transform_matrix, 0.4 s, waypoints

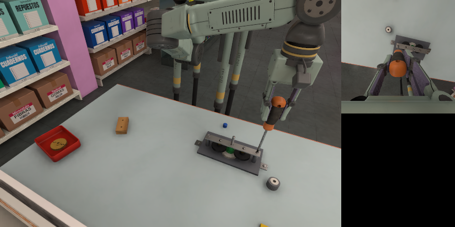R 533 428 210, 0 0 -100, 34 -94 0, 29. Base. Camera 1002 440 520, -64 -45 -63, -57 82 0
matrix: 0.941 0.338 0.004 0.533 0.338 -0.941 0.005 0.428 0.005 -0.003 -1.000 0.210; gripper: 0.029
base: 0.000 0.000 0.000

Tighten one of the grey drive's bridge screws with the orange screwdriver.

matrix: 0.803 -0.596 0.006 0.533 -0.596 -0.803 0.001 0.426 0.004 -0.004 -1.000 0.209; gripper: 0.000
